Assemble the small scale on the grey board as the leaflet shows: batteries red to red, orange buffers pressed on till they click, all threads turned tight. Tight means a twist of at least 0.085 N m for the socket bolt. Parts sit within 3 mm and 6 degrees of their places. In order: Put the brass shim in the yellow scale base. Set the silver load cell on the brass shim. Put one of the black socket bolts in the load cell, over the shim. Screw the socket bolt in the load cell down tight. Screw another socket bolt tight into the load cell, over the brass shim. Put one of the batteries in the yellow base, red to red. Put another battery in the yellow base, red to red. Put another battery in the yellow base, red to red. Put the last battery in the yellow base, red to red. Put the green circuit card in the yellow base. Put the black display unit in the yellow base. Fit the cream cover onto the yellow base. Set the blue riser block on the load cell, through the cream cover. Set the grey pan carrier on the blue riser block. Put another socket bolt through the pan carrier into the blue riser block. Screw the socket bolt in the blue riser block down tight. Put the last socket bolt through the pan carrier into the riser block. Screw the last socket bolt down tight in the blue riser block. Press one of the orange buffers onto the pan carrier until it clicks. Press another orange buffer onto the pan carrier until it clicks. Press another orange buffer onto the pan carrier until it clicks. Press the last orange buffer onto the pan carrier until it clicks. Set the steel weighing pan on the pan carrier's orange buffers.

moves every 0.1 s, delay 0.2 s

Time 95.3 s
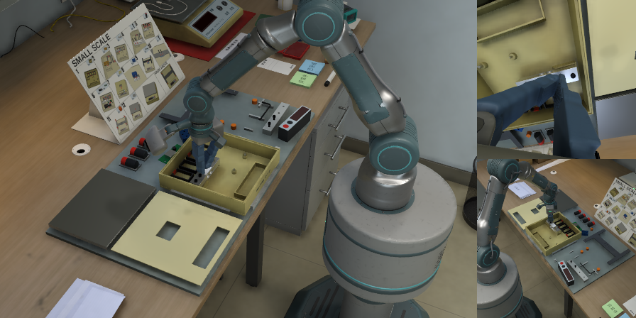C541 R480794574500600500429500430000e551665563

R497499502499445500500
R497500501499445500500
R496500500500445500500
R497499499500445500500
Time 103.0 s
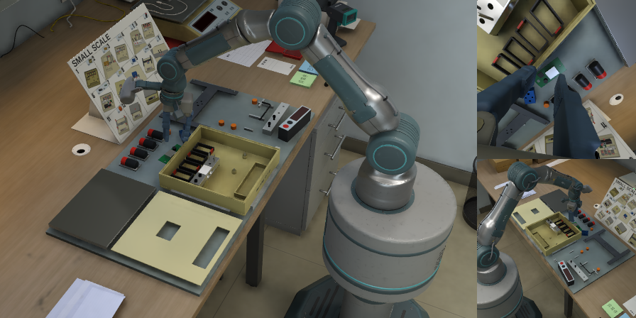C541 R452791608488599497403487482036e538679580

R480502528498461503500
R481503528498462503500
R482508527498463503500
R484514525498465502500
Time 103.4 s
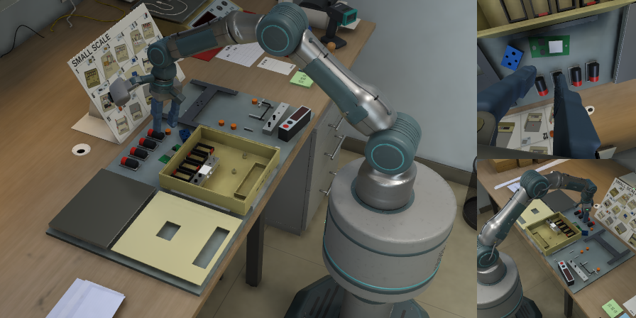C541 R443793620488598487429483432036e531691590

R489521517498477501500
R495522507499490501500
R500513500500497501500
R502504499
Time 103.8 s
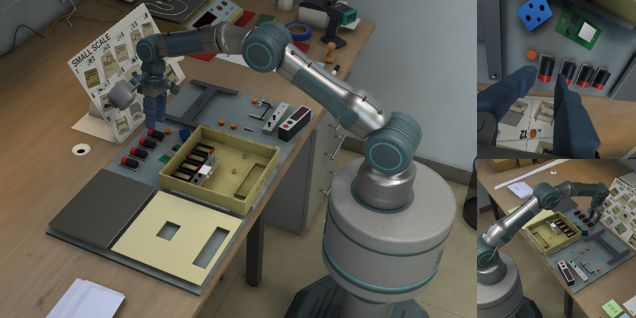C541 R438801627492598480457479412036e524707598

hold
hold
hold
hold
hold
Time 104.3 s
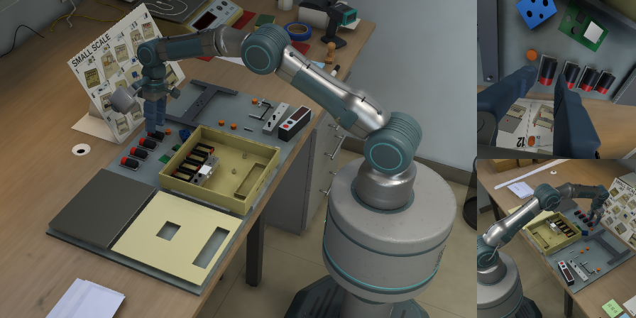C541 R438802627492598481458479412036e524708598

hold
hold
R501498499
hold
hold
R501499499
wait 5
R501504500
R501510500
R501513500
R501510499
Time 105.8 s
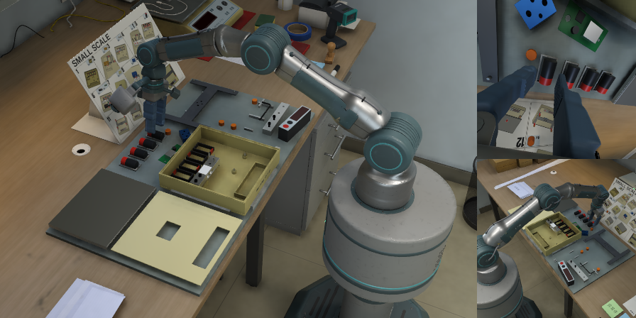C541 R438804627492598481458479412036e523709598

R502506500
R501503500
hold
hold
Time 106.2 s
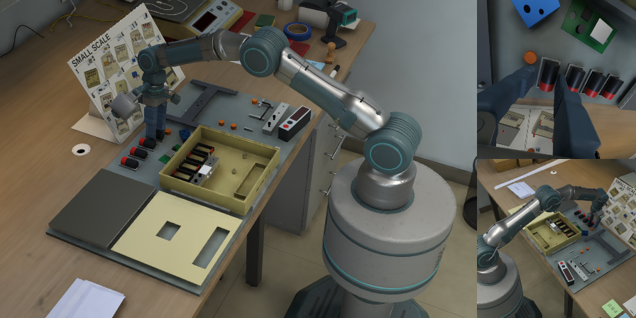C541 R438808627492598481458479412036e523710598

R501498500501500500464
hold
hold
hold
